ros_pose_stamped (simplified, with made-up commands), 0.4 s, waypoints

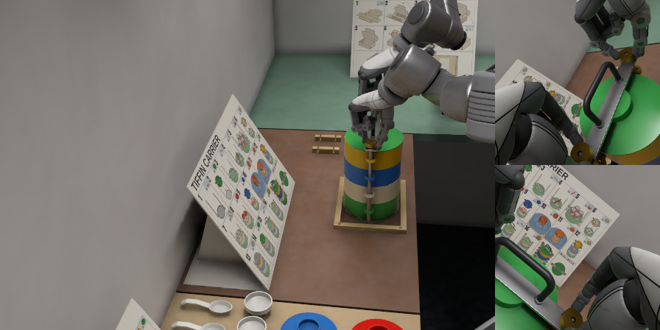R 557 -78 241, 0 1 -100, 100 8 0, 10, tips 15 31 134, 17 67 135, 7 48 72, -11 44 63. L 560 88 240, 0 2 -100, -78 62 1, 10, tips 16 -32 134, 16 -69 135, 7 -48 70, -11 -44 62. Base. Camera 539 1320 950, 21 -82 -53, -98 -20 -7
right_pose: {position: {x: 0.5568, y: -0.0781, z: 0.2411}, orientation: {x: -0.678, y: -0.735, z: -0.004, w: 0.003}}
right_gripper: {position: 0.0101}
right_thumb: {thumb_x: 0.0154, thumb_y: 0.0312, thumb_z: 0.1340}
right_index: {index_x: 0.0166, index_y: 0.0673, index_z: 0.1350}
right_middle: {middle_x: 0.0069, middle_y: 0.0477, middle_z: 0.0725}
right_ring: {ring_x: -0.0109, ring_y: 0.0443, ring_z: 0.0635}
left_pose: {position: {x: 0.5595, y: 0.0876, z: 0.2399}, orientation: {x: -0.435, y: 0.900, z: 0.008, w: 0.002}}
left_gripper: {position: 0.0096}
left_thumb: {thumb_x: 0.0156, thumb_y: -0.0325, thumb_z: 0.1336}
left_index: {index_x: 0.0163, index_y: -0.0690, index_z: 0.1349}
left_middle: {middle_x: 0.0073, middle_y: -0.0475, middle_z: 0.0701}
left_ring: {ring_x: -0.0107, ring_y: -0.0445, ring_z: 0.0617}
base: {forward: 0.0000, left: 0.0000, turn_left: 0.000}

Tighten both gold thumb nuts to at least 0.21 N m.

right_pose: {position: {x: 0.5565, y: -0.0772, z: 0.2401}, orientation: {x: -0.834, y: -0.552, z: -0.001, w: -0.002}}
right_gripper: {position: 0.0000}
right_thumb: {thumb_x: 0.0174, thumb_y: 0.0560, thumb_z: 0.1259}
right_index: {index_x: 0.0207, index_y: 0.0437, index_z: 0.1260}
right_middle: {middle_x: 0.0069, middle_y: 0.0477, middle_z: 0.0685}
right_ring: {ring_x: -0.0110, ring_y: 0.0464, ring_z: 0.0602}
left_pose: {position: {x: 0.5607, y: 0.0877, z: 0.2402}, orientation: {x: -0.161, y: 0.987, z: 0.002, w: 0.001}}
left_gripper: {position: 0.0000}
left_thumb: {thumb_x: 0.0173, thumb_y: -0.0562, thumb_z: 0.1251}
left_index: {index_x: 0.0204, index_y: -0.0455, index_z: 0.1263}
left_middle: {middle_x: 0.0073, middle_y: -0.0480, middle_z: 0.0680}
left_ring: {ring_x: -0.0107, ring_y: -0.0459, ring_z: 0.0607}
base: {forward: -0.0001, left: 0.0001, turn_left: 0.000}
